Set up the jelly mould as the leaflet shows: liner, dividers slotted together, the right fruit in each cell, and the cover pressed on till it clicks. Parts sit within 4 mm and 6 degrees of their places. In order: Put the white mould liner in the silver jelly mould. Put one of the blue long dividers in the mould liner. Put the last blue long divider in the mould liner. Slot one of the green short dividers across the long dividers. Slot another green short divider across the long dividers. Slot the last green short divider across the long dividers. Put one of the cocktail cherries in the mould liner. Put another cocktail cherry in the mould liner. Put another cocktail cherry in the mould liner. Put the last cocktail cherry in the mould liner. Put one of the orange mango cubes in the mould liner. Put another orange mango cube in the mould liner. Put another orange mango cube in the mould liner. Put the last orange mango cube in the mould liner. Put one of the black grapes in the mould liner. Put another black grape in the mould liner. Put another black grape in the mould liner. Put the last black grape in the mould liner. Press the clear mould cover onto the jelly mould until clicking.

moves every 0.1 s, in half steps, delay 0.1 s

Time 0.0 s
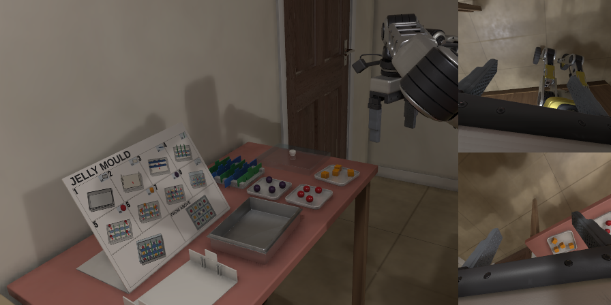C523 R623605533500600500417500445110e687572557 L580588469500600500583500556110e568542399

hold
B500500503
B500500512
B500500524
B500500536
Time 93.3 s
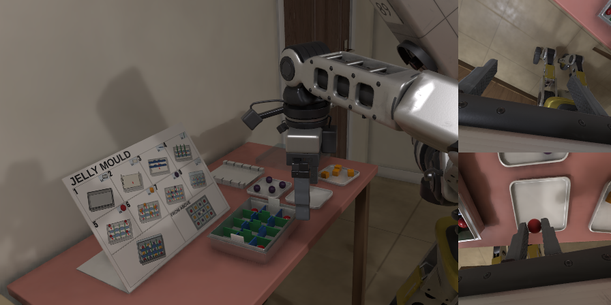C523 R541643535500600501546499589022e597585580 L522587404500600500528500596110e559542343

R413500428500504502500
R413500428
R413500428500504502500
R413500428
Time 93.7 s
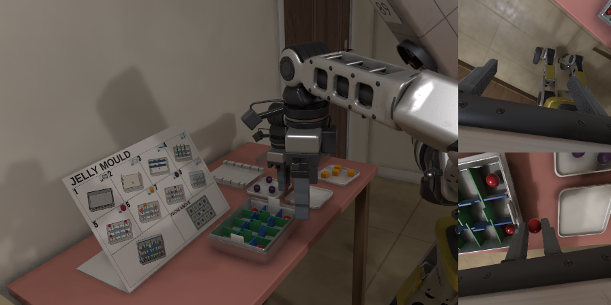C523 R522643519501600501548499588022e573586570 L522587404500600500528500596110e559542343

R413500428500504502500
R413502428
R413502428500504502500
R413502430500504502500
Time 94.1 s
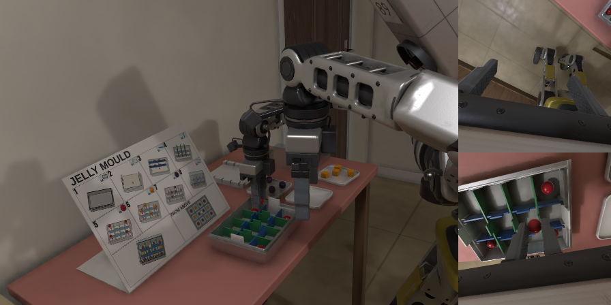C523 R504643503501600500550499586022e555587553 L522587404500600500528500596110e559542343

R418502435
R425502440500502502500
R445502456
R466504474
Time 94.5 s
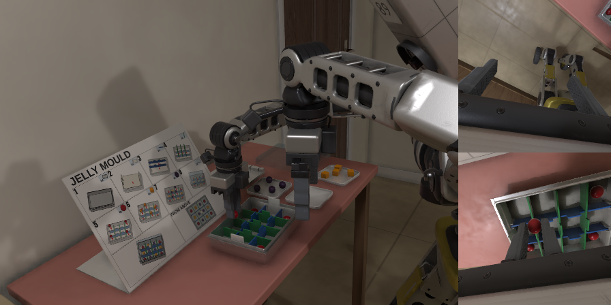C523 R486643488501600500553499585022e544587531 L522587404500600500528500596110e559542343

R483504491
hold
hold
R500500502
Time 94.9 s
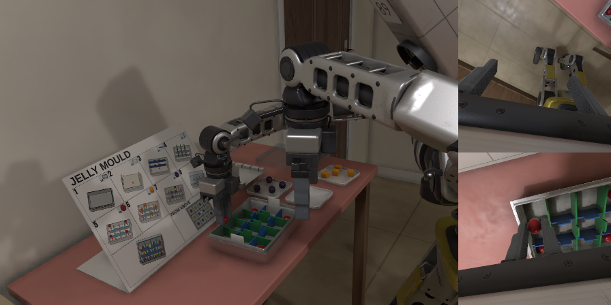C523 R482644484500600500553500585022e542587524 L522587404500600500528500596110e559542343

R500502502
R498516502500502500500
R498532502
R500544502
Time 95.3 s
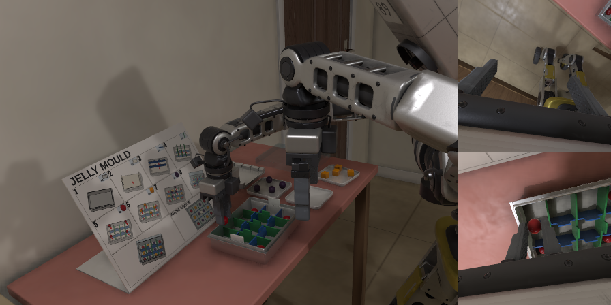C523 R482645485500600500553500585022e542587524 L522587404500600500528500596110e559542343

R500548502
R500544500
R500532500500500502500
R500522500
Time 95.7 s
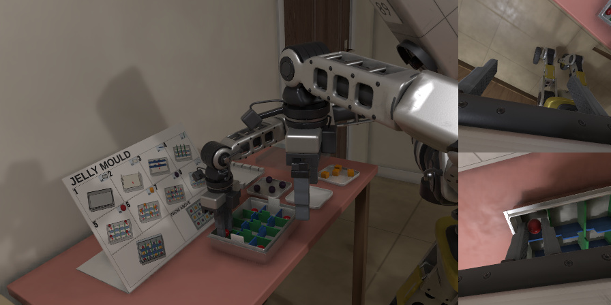C523 R481655485500600500553500585022e543592522 L522587404500600500528500596110e559542343

R500516500
R500510500
hold
hold
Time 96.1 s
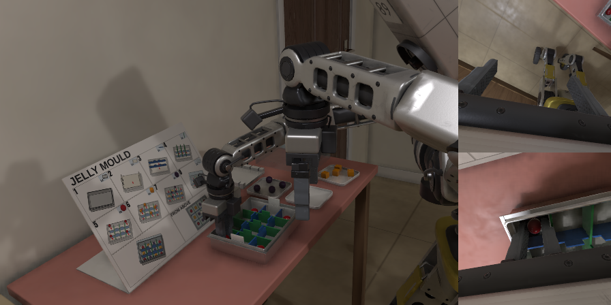C523 R481659485499600500553500585022e543594522 L522587404500600500528500596110e559542343

hold
R500500500500500500504
hold
R500492500
R500482500
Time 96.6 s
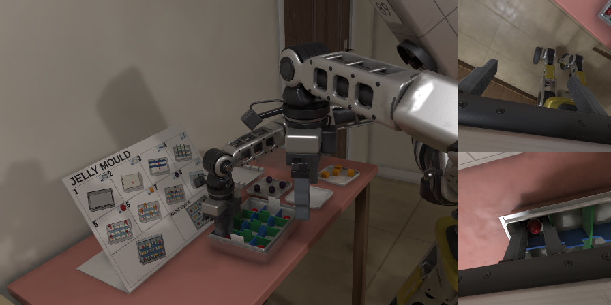C523 R481659485499600500553500585026e543594522 L522587404500600500528500596110e559542343

R500462500
R500438500
R515432517500494500506
R543450546500484498500
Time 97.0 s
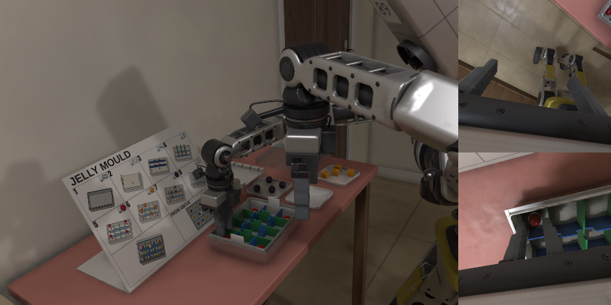C523 R482650485499600500553500585026e543590524 L522587404500600500528500596110e559542343

R567472571500476498500
R577488579500470500500
R579498579500466500500
R579502581498464498500
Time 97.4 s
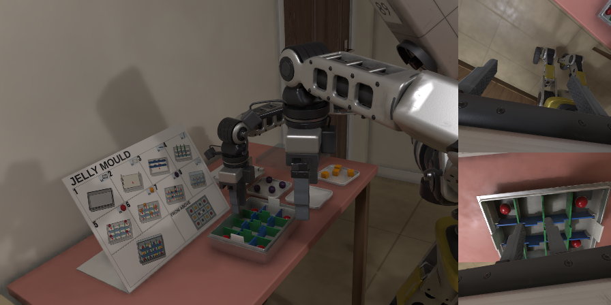C523 R494643498499600500539500592032e550586544 L522587404500600500528500596110e559542343

R579502581499464496500
R579502581500464498500
R579502581500464498500
R579502581500466498500
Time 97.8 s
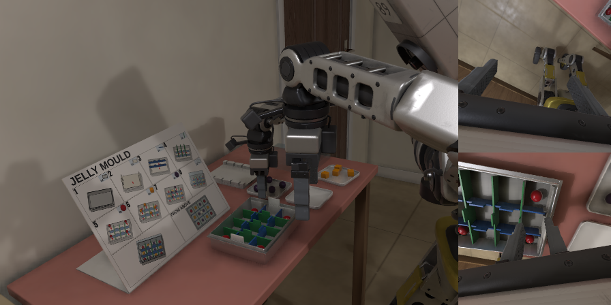C523 R511643516499600500513500599032e565586564 L522587404500600500528500596110e559542343

R579502581500466498500
R579500581500464498500e600490552
R579500581500464498500e600484542
R579500581500466498500
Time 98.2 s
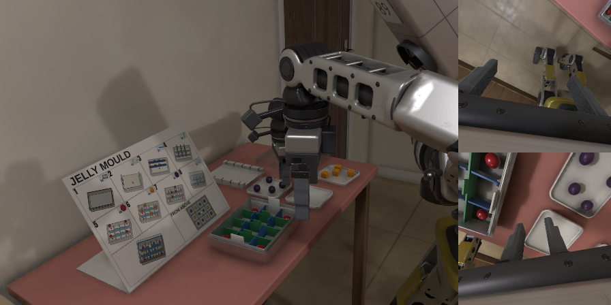C523 R528643533499600500487500599032e586585577 L522587404500600500528500596110e559542343

R577500579500466498500
R577500579500466498500
R577502581500466498500
R579502581500464500500
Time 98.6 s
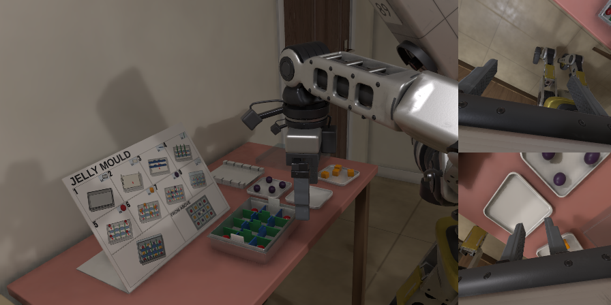C523 R545643551500600500462500592032e610583583 L522587404500600500528500596110e559542343

R576510576500466500500
R567524569500470498500
R548532551500478498500
R525532529
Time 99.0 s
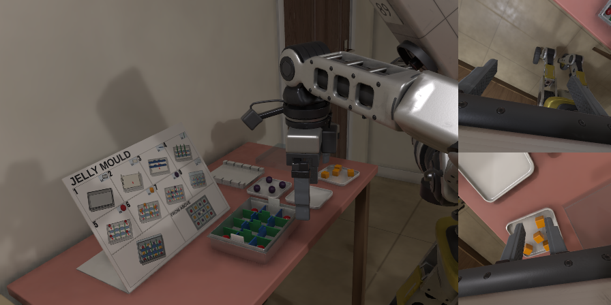C523 R561645567500600500440500580032e631581581 L522587404500600500528500596110e559542343

R510524510500496500500
hold
R500502500
hold
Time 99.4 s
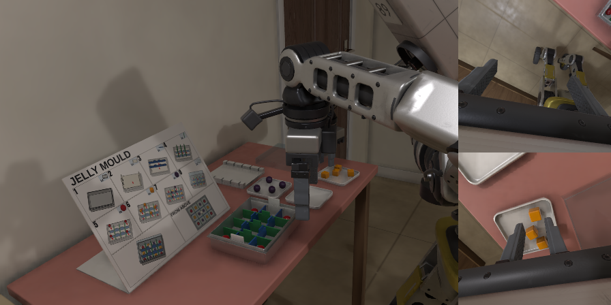C523 R565650571500600500436500577032e635581580 L522587404500600500528500596110e559542343

hold
R496518499500496500500
R494536499500492500500
R496544499500492500500
R498540500
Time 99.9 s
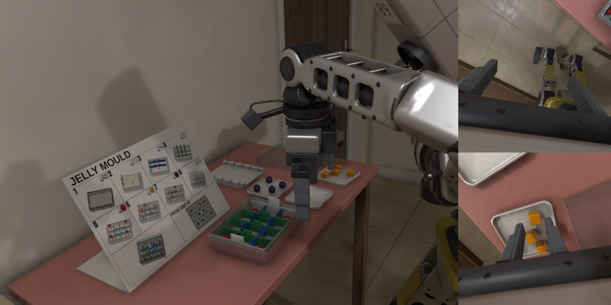C523 R564654571500600500434500575032e633582581 L522587404500600500528500596110e559542343

R500524500
R502508500
R500500500
R500500500500500500485
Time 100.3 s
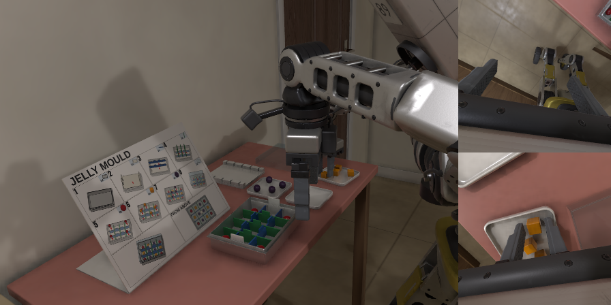C523 R564660571500600500433500574032e632582581 L522587404500600500528500596110e559542343

hold
hold
hold
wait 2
R500478500
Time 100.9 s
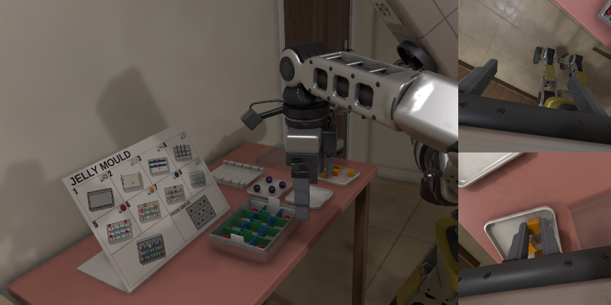C523 R564660571500600500433500574019e632582581 L522587404500600500528500596110e559542343

R496454497
R485434483500498500500
R470426464500494500500
R451444443500490498500
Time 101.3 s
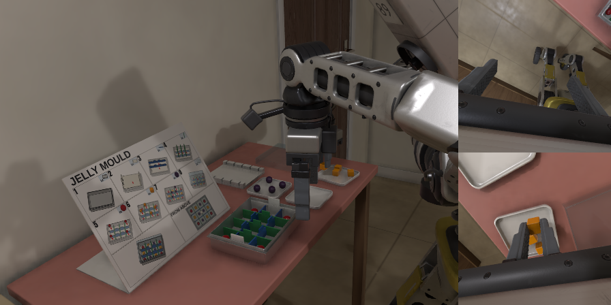C523 R562649568500600500432500573019e632582581 L522587404500600500528500596110e559542343

R436470426500490498500
R429490418500490500500e399504508
R430498416500488500500e396500502
R430500416500488500500
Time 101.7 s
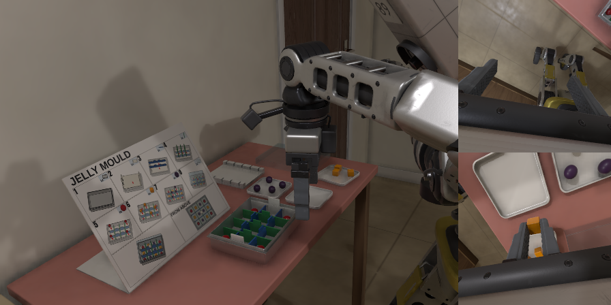C523 R548643552500600500426500568019e616583583 L522587404500600500528500596110e559542343

R430500416500490500500
R428500416500490502500
R430502416500490502500
R430502416500490500500
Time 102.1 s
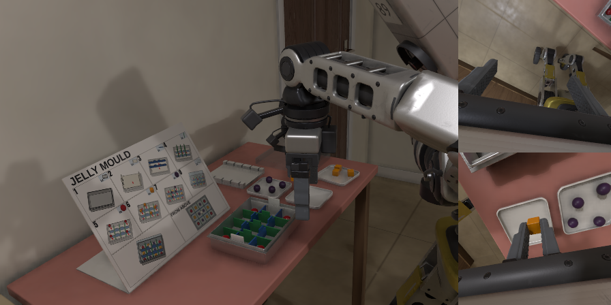C523 R532643534500600501421500561019e592584579 L522587404500600500528500596110e559542343

R430500416500490500500
R433500421500490502500
R441502431500490502500e428500447
R458502450e452496461
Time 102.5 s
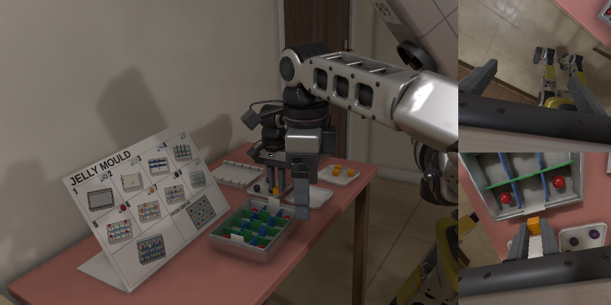C523 R518643516501600501417500555019e571586568 L522587404500600500528500596110e559542343

R473502469
R488502486
hold
hold
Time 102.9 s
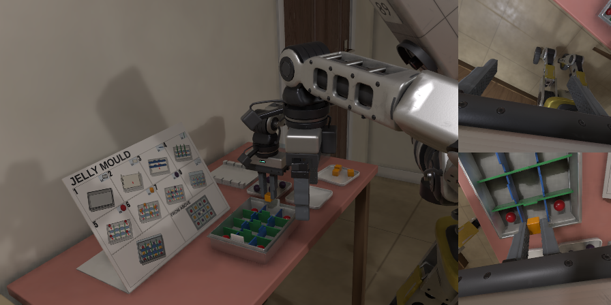C523 R513643510500600501416500554019e563585562 L522587404500600500528500596110e559542343

R500516500498498502500
R500534500
R502546502
R500548500
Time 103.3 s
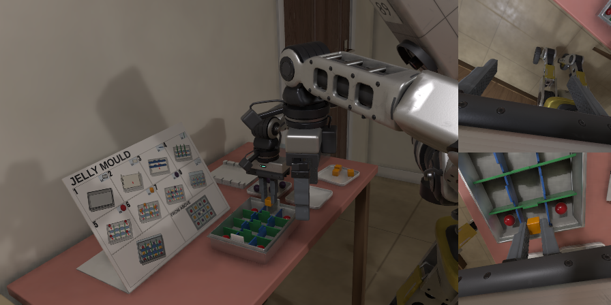C523 R513648510500600500415500553019e563587562 L522587404500600500528500596110e559542343

R500542500
R500532500
R500524500
R500516500
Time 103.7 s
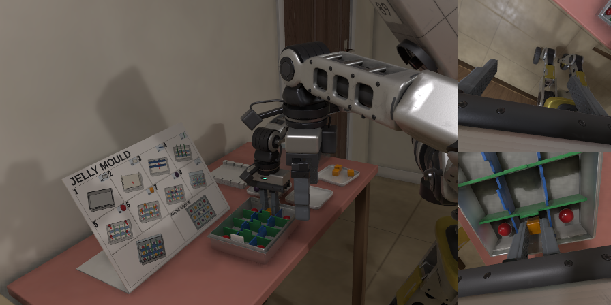C523 R513657510500600500415500553019e563592561 L522587404500600500528500596110e559542343

R500508500
hold
hold
R500500500500500500503
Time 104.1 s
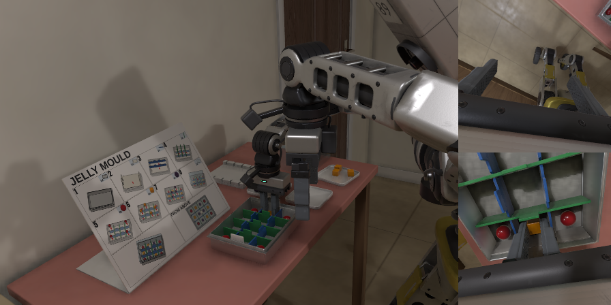C523 R513658510500600500415500553019e564593561 L522587404500600500528500596110e559542343

hold
R500498500
R500488500
R500474500
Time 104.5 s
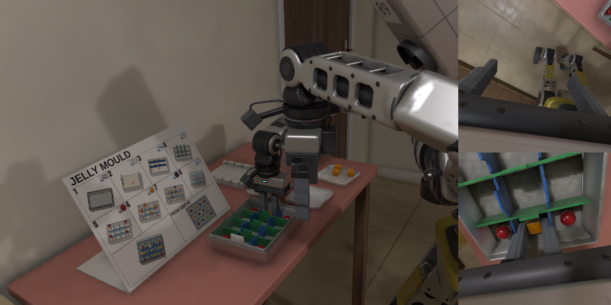C523 R513658510500600500415500553022e563593561 L522587404500600500528500596110e559542343

R500452500
R505434505500500500509
R527442529
R553462556
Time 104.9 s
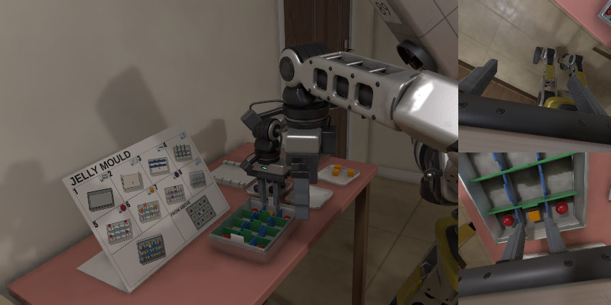C523 R514647511499600500415499553031e564588562 L522587404500600500528500596110e559542343

R569482571
R572494574500502498500
R572500576500504498500
R572500576
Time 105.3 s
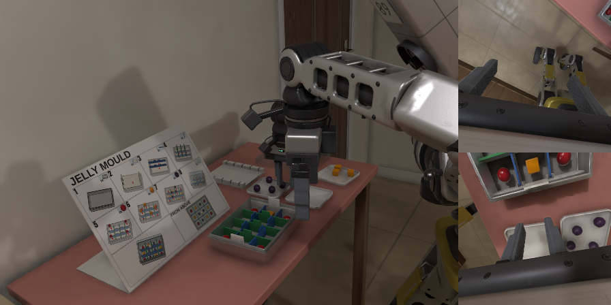C523 R528643527500600500416500554031e580585574 L522587404500600500528500596110e559542343

R574500576500502500500
R574500576500502498500
R572502576500502498500
R572502576500502498500
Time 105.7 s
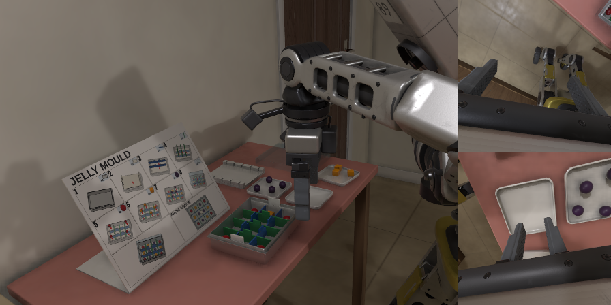C523 R544643544500600500417500555031e603584582 L522587404500600500528500596110e559542343

R572500576500502500500
R572500576500504500500
R572502576
R570506573500502498500
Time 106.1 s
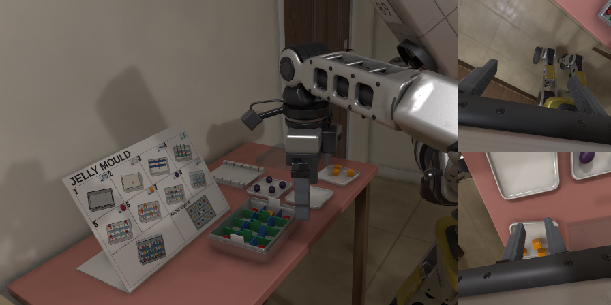C523 R560643560499600500418500557031e626582582 L522587404500600500528500596110e559542343

R563518566e573492478
R553530554500502498500e556496482
R532532534e530498489
R513526517e509498497
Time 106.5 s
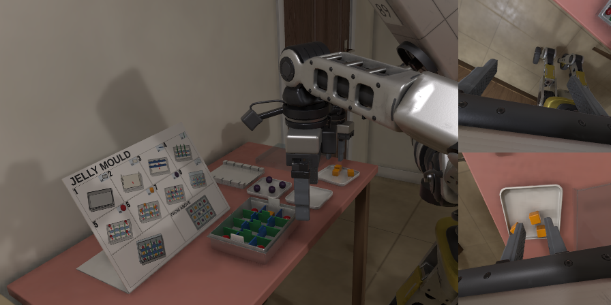C523 R573648573500600499419500558031e643580577 L522587404500600500528500596110e559542343

R503516505e502500502
Re500502500
hold
hold
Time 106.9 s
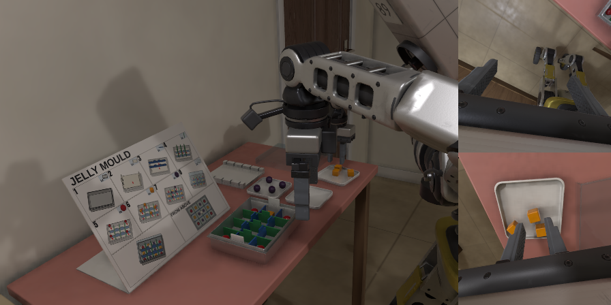C523 R574651575500600500419500558031e644580577 L522588404500600500528500596110e559542343

hold
hold
R500516498500494502500
R500534498502488502500
R500542500502490500500
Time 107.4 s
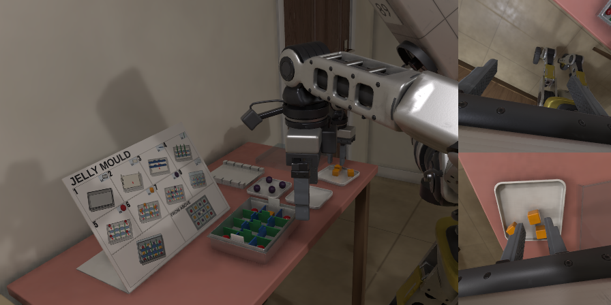C523 R574653574500600500417500556031e644580577 L522587404500600500528500596110e559542343

R500540500
R500524500
hold
R500500500
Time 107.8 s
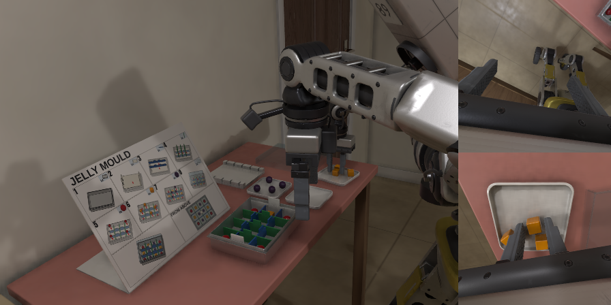C523 R574660574500600500415500553031e642580578 L522587404500600500528500596110e559542343

R502500500500500500486
hold
hold
hold
hold
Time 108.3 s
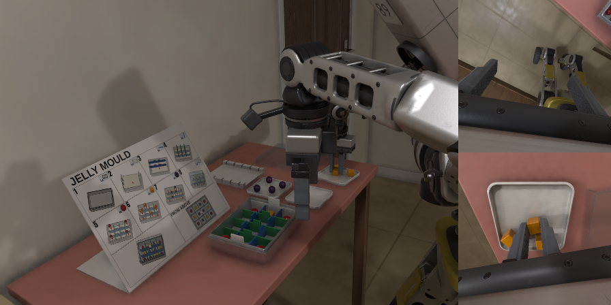C523 R574660574500600500415500553019e642580578 L522587404500600500528500596110e559542343

hold
R498478500
R496456497
R487434481
R476426465
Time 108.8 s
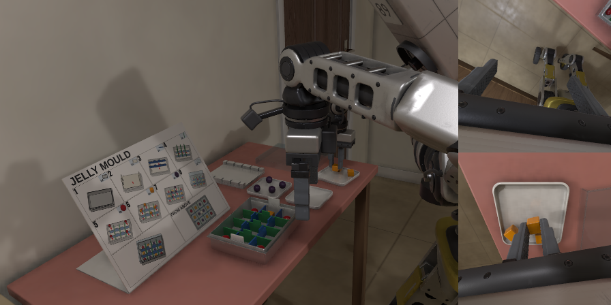C523 R573653574500600500415499553019e643580577 L522587404500600500528500596110e559542343

R460444442
R447470423
R438488414
R439496412
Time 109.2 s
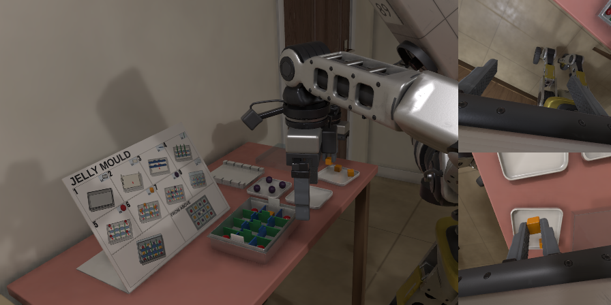C523 R564643560500600501415499553019e635581580 L522587404500600500528500596110e559542343

R439500412e394508514
R438500414e389502505
R438500414
R438500414498500500500
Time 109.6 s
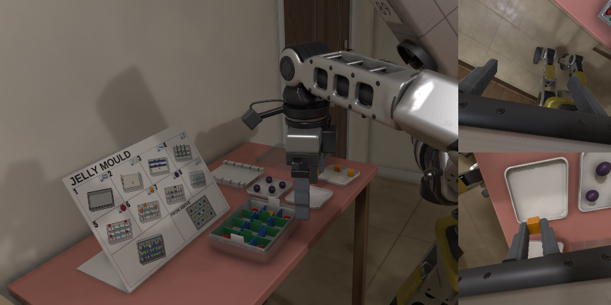C523 R550643541500600501415499553019e612583583 L522587404500600500528500596110e559542343

R439500412
R441500412
R440500414
R438500414e400500448
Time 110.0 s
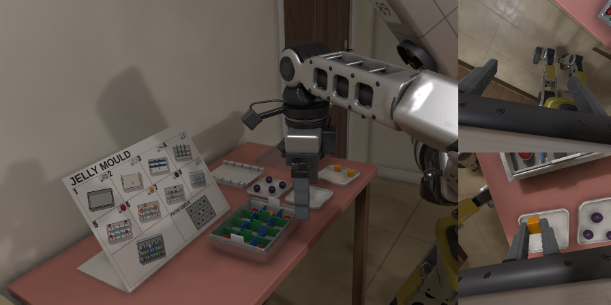C523 R537643522501600500415500553019e587585577 L522587404500600500528500596110e559542343

R438500414
R440498414
R443500419
R450502428
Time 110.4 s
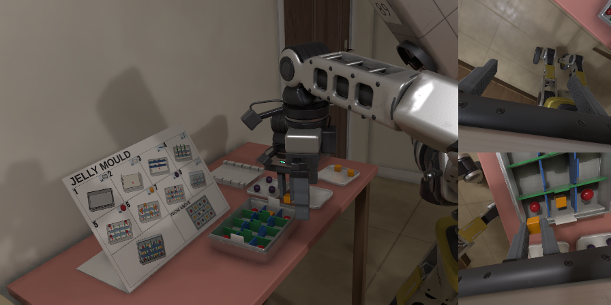C523 R524642503501600500415500553019e566586564 L522587404500600500528500596110e559542343

R464502449
R477502469
R490502488
hold
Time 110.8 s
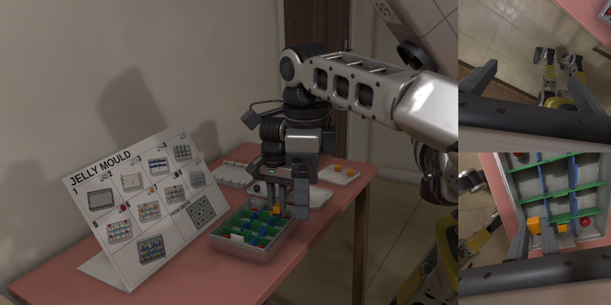C523 R517643493500600500415500553019e556586554 L522587404500600500528500596110e559542343

R500500500
hold
R500502500
R500518500
R502534500
R502546500
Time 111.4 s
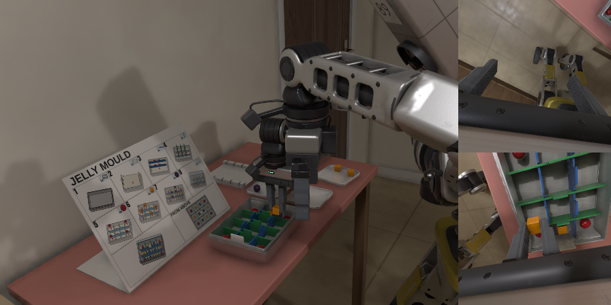C523 R517644493500600500415500553019e556587553 L522587404500600500528500596110e559542343

R500550500
R500544498
R500532500
R500522500
